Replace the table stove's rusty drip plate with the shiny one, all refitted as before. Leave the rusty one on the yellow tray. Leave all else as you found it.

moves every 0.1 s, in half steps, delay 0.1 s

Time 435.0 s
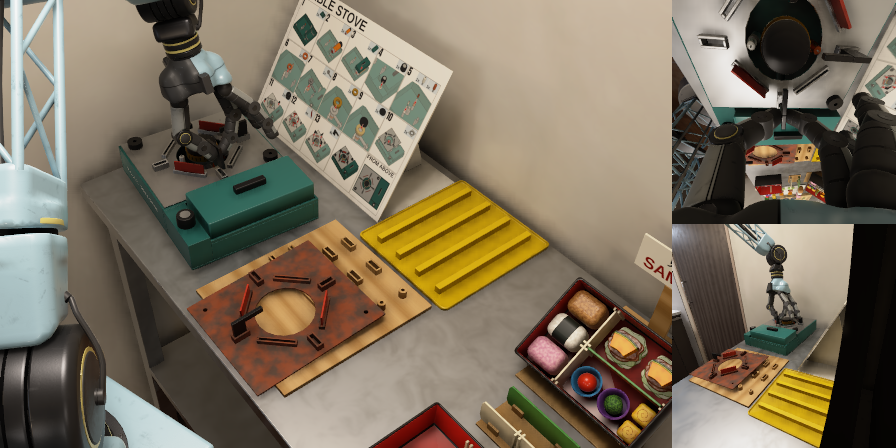C541 R451703532522596485582490557000t500486675i530597676m500510678r470595676e421564452

hold
hold
hold
R500504500503500496500
R500510502503500494500
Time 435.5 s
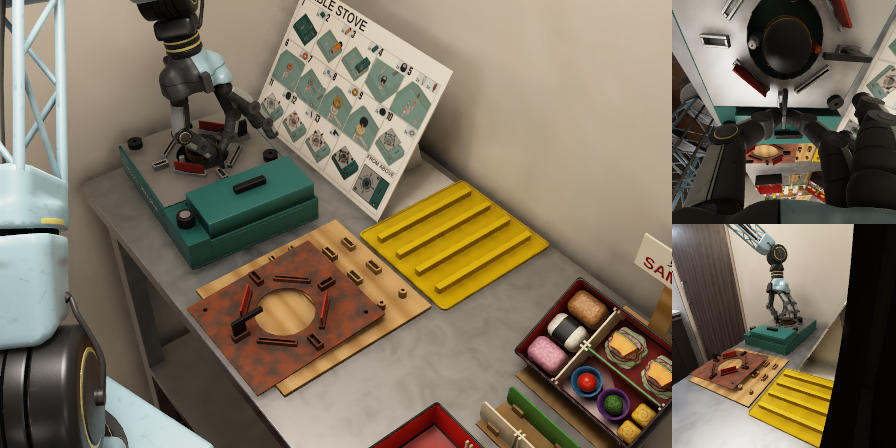C541 R451703532522596485582490557000t500486675i530597676m500510678r470595676e421564452

R498512500503500494500
R500510500
R502510500
R502510500
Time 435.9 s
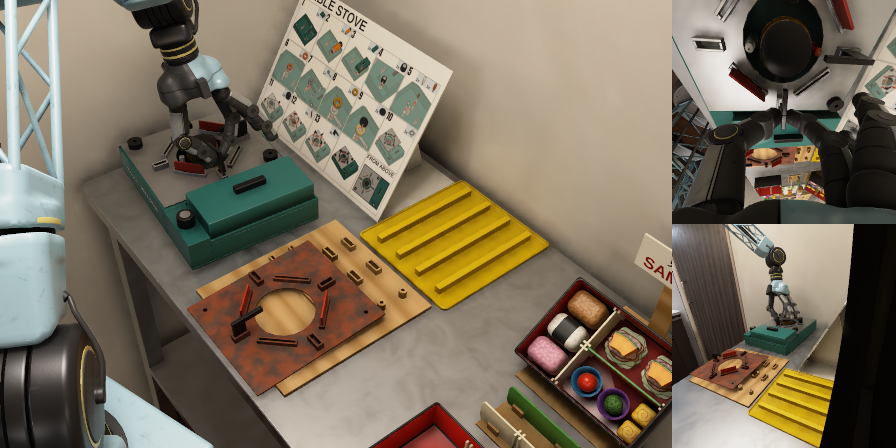C541 R451705532525596486581487557000t500486675i530597676m500510678r470595676e419565453

R498508502
R500500500
hold
R502500498
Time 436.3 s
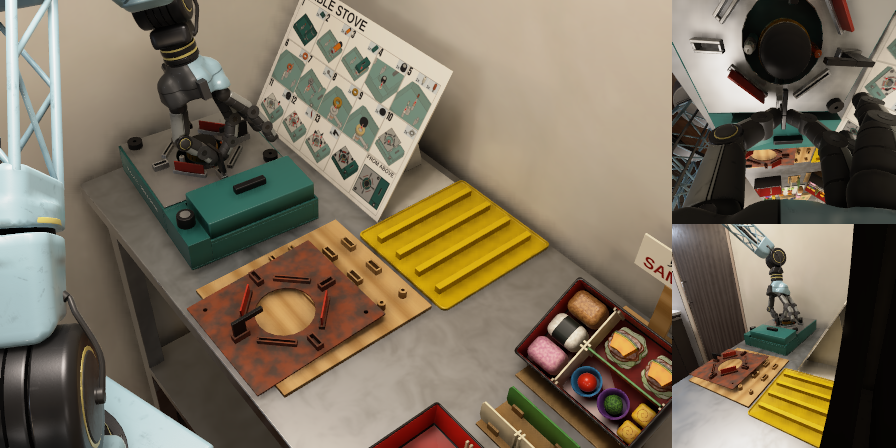C541 R451706532525596487581487557000t500486675i530597676m500510678r470595676e419566453

hold
hold
hold
R500490500
R500480500
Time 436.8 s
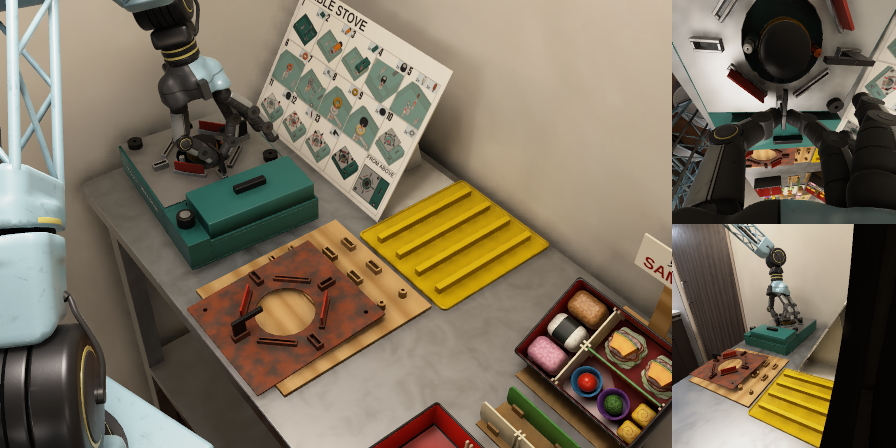C541 R451706532525596487581487557000t500486675i530597676m500510678r470595676e419566453

R500480498503500496500
R498486498503498494500
R496492499
hold
